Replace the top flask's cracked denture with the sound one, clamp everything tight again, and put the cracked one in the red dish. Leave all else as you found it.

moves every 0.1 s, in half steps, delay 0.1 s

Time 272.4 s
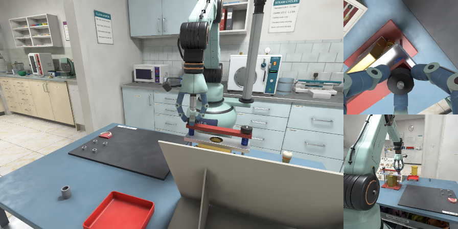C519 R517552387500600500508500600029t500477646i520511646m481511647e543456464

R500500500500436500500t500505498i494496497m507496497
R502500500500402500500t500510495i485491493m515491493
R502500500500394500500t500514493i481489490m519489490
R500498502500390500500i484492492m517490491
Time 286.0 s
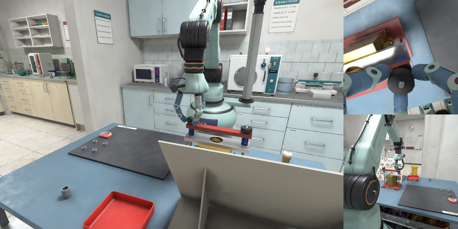C519 R518552387500600500474500597030t500477646i520512646m480511646e543456464

R500500500500420500500t500503499i495497498m505497498
R500500500500402500500t500507496i491494495m510495495
R500500502500398500500t500511494i486491492m515493492
R500500500500398502500t500512494i485491492m516492491
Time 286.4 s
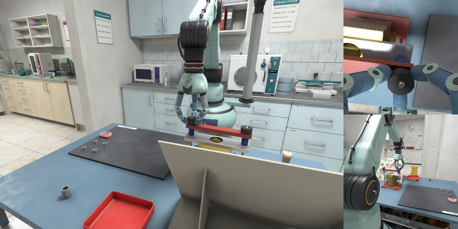C519 R517552387500600500425500566026t500479646i518511646m481510646e543456464

R500498500500396502500i485491492
R500498500500400500500i485492492
R500498500500400500500
R500498500500398500500
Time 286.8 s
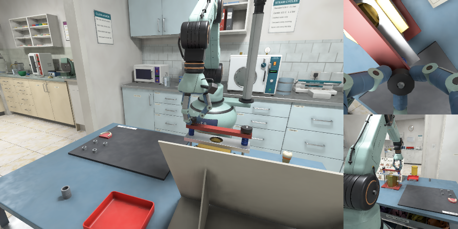C519 R518552387500600500401500484025t500479646i518510645m482510646e543456464

R500498500500398500500
R500498500500398500500
R500498500500398500500
R500498500500398500500
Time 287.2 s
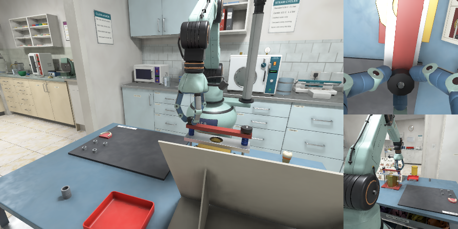C519 R518552387500600500433500426025t500479646i517510645m482510646e543456464

R500498500500396502500
R500498500500396502500
R500498500500398500500
R500498500500398500500
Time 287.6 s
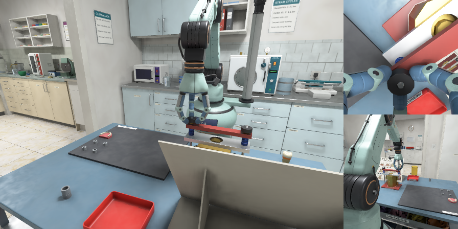C519 R518552387500600500505500400025t500479646i517510645m482510646e543456464

R500498500500398500500
R500498498500398500500
R500498498500398502500
R500498500500398502500
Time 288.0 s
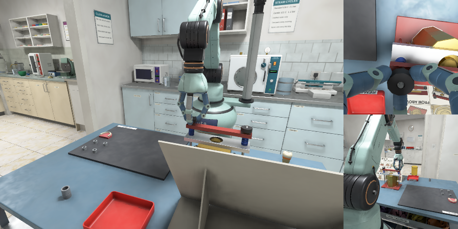C519 R517552387500600500574500432025t500479646i518510645m482510646e543456464

R500498500500398500500
R500498498500398500500
R500498498500398500500
R502498500500396500500
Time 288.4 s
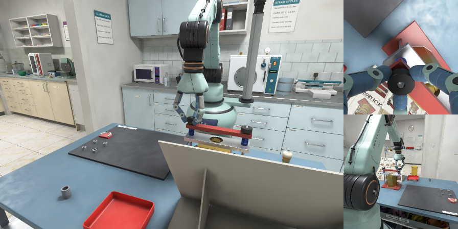C519 R517551387500600500599499513025t500479646i518510645m482510646e543456464

R502498500500396502500
R502498500498400502500
R500498500500402500500
R500500500500436500500
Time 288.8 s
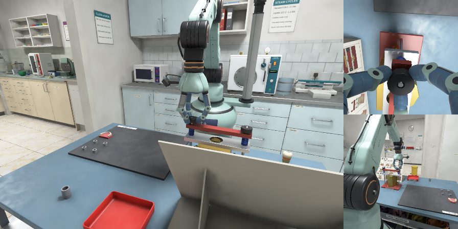C519 R517551387500600500569500572025t500479646i518509645m482510646e543456464

R500502500500476500500
R500500500t500509496i487495494m513493493
Rt500507497i490497496m510494495
R500498500
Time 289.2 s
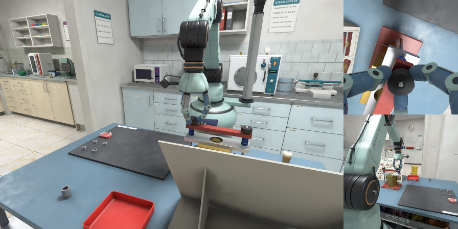C519 R517551387500600500553500585025t500479645i518510645m482510646e543456464

R500484500m511494495
R500466502500502500500
R496458508500506500500
R487462517500512500500
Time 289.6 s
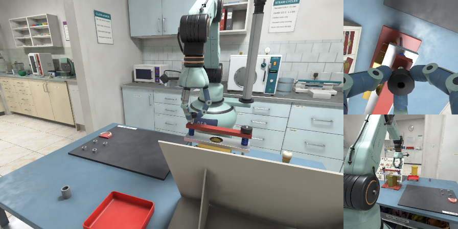C519 R517546387500600500554500584025t500479646i518510646m482510646e543455465

R470480537500522500500
R456500554500532500500t500508497i489495495m512494494
R449516562500536500500
R449526562502536500500t500509496i488495494m513493493
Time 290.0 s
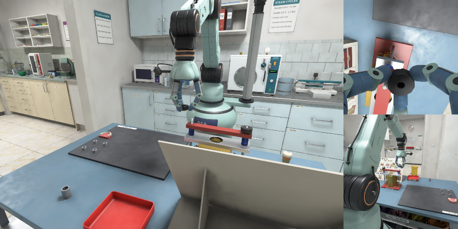C519 R510543396500600500569500572025t500479646i518510646m482510646e542451471

R451536560502538500500
R454542556500538500500t500510496i486494494m515492492
R454548556500538500500t500511495i485493493m516491491
R458548554500536500500
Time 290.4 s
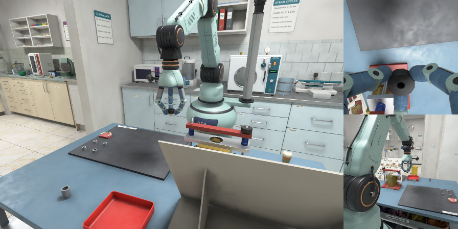C519 R499552409501600500587500549025t500480645i518510645m482510646e538449476

R460552552502536500500
R460554548502536500500
R460558548500536502500
R462558548500536502500
